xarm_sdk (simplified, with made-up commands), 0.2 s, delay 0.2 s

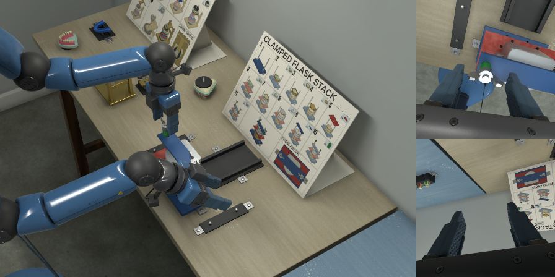R 621 -273 1058, 76 -8 -64, 6 100 -5, 62. L 598 48 1013, 0 0 -100, 25 -97 0, 62. Base. Camera 258 -1112 2174, 26 65 -71, 92 -38 -1
right.set_servo_cartesian([620.7, -272.9, 1057.7, -175.8, 49.8, 179.8])
right.set_gripper_position(563)
left.set_servo_cartesian([598.4, 48.1, 1013.2, 179.8, 0.2, 14.6])
left.set_gripper_position(563)
base.move(0.0, 0.0, 0.0)

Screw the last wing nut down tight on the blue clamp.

right.set_servo_cartesian([620.7, -273.1, 1057.7, -175.8, 49.8, 179.8])
left.set_servo_cartesian([602.0, 58.1, 1046.8, 175.8, -5.8, 16.2])
base.move(0.2, -0.1, 0.0)
